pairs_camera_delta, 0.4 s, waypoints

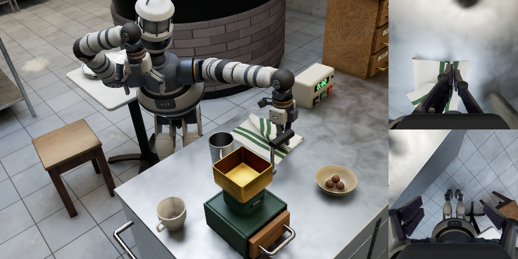R -179 -133 1343, 13 79 60, -99 3 17, 120. L 293 37 1226, 13 80 59, -64 52 -56, 2. Camera 861, -12 -79 -60

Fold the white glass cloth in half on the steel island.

R: position x=+0 y=+0 z=+0 | L: position x=-10 y=+34 z=+3 rotation rx=-0.2 ry=+0.2 rz=+0.0 grip=+1
